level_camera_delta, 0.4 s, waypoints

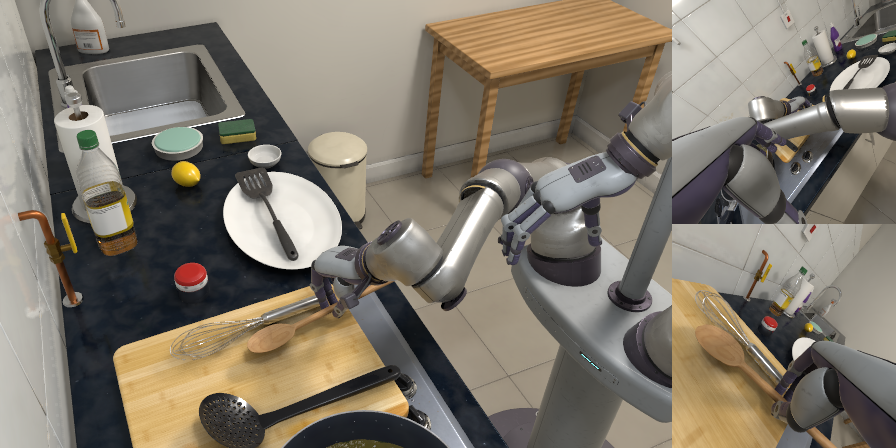R -12 796 757, -6 100 7, -68 -10 73, 6, tips 17 40 137, 23 63 138, 5 62 138, -13 59 133. L 299 591 688, 0 100 0, 100 0 6, 106, tips 17 12 136, 28 -115 137, 5 -116 138, -18 -116 134. Camera 1810, -1 63 78, 100 1 0

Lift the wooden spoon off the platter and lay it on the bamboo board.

R486528484499503500494t500501500i500499500m500499500r500499500 L500500500500500500500
